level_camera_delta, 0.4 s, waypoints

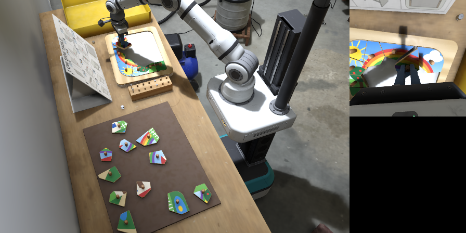R -292 1132 1344, 1 100 0, -48 0 88, 11. Base. Camera 2078, -1 80 60, 100 1 0

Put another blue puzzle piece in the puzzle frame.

R503526500499501501489
